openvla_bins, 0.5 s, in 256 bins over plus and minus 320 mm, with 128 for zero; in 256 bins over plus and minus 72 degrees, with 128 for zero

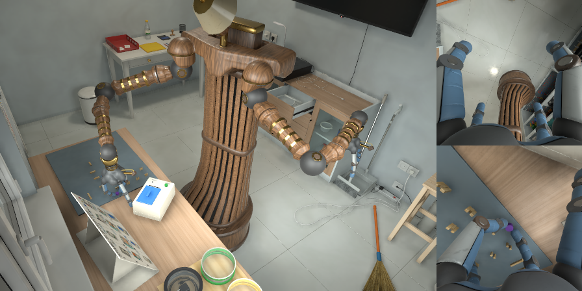R -552 253 1655, -6 79 61, -70 41 -59, 18, tips 0 -18 179, 146 0 158, 0 19 179, -145 0 159. L 684 87 1690, -6 78 62, 23 61 -75, 195, tips 0 110 179, 110 0 179, 0 -110 179, -110 0 179. Base. Camera 1279, 6 -79 -62

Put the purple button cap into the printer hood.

128 128 128 128 128 128 16 128 128 128 126 128 129 128 128 128 129 128 129 128 128 128 128 128 128 255 128 128 128 128 128 128 128 128 128 128 128 128 128 128 128
